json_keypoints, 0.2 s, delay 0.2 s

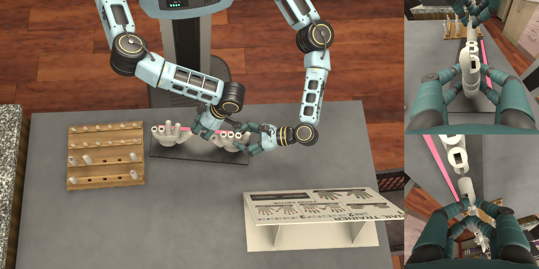R 483 -32 149, 0 -43 -90, 90 -39 18, 1, tips 18 -7 130, 19 11 131, -19 5 130, -19 -4 130. L 517 94 85, -22 -89 -40, -97 24 0, 21, tips 19 18 129, 19 -19 130, -19 -19 130, -19 18 130. Base. Camera 994 -103 1445, -35 6 -93, 16 99 0
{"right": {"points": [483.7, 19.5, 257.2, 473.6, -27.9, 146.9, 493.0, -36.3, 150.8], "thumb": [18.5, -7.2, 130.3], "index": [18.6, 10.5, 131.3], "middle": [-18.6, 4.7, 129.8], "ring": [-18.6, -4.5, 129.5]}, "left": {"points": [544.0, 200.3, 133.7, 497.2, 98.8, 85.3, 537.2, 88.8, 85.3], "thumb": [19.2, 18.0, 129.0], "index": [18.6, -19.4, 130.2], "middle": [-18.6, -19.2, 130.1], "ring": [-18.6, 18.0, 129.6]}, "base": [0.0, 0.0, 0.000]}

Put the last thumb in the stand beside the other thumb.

{"right": {"points": [488.6, 29.6, 247.3, 477.6, -20.7, 138.4, 495.6, -28.6, 142.0], "thumb": [18.6, 18.0, 115.1], "index": [18.6, -32.3, 95.3], "middle": [-18.6, -31.3, 99.5], "ring": [-18.6, 30.5, 100.5]}, "left": {"points": [543.9, 200.8, 131.4, 504.1, 97.8, 82.8, 529.9, 91.2, 82.7], "thumb": [18.9, -5.0, 118.1], "index": [18.6, 18.7, 107.2], "middle": [-18.6, 18.7, 107.2], "ring": [-18.6, -18.1, 107.6]}, "base": [0.0, -0.1, 0.000]}
